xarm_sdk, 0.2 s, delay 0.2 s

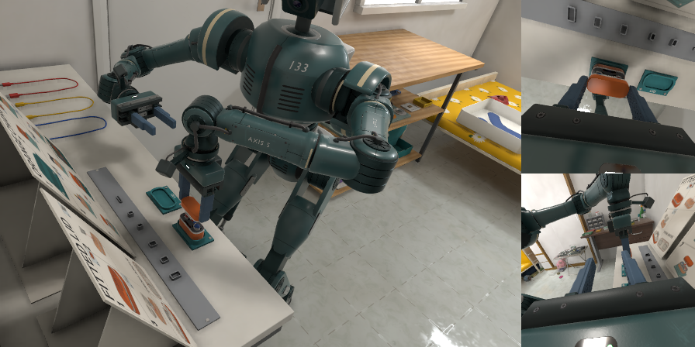R 389 -110 942, 14 99 0, 99 -14 -1, 45. L 466 70 867, 0 0 -100, -26 -96 0, 67. Base. Camera 959 471 1429, -72 -38 -58, -57 80 17
right.set_servo_cartesian([388.9, -109.9, 941.7, -80.5, -89.4, -17.4])
right.set_gripper_position(346)
left.set_servo_cartesian([466.3, 70.5, 867.1, -179.9, -0.2, -15.3])
left.set_gripper_position(519)
base.move(0.0, 0.0, 0.0)

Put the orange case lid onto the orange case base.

right.set_servo_cartesian([388.8, -110.0, 941.7, -77.8, -89.4, -20.1])
left.set_servo_cartesian([466.7, 70.6, 850.0, -179.9, -0.2, -15.3])
left.set_gripper_position(443)
